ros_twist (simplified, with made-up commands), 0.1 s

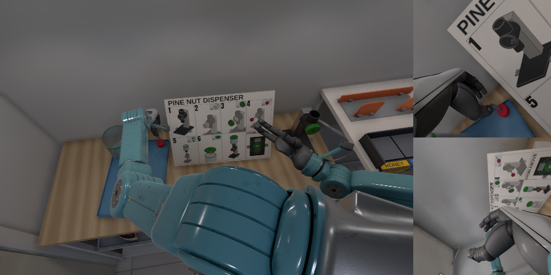R 337 229 373, -14 73 67, 56 62 -55, 55, tips 15 12 125, 21 82 125, 4 82 125. L 369 640 118, 0 0 -100, -90 -44 0, 28, tips 15 -25 124, 21 -68 125, 4 -68 125. Base. Camera -25 243 836, 50 23 -84, 37 -93 -3

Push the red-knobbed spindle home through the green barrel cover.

right_twist: {linear: {x: 0.000, y: 0.000, z: 0.000}, angular: {x: 0.00, y: 0.00, z: 0.00}}
right_gripper: {position: 0.056}
right_thumb: {thumb_x: 0.000, thumb_y: 0.000, thumb_z: 0.000}
right_index: {index_x: 0.000, index_y: 0.000, index_z: 0.000}
right_middle: {middle_x: 0.000, middle_y: 0.000, middle_z: 0.000}
left_twist: {linear: {x: -0.013, y: 0.013, z: -0.122}, angular: {x: 0.00, y: 0.00, z: 0.00}}
left_gripper: {position: 0.028}
left_thumb: {thumb_x: -0.001, thumb_y: -0.012, thumb_z: 0.000}
left_index: {index_x: 0.000, index_y: 0.011, index_z: 0.000}
left_middle: {middle_x: 0.000, middle_y: 0.011, middle_z: 0.000}
cmd_vel: {linear: {x: 0.000, y: 0.000}, angular: {z: 0.00}}
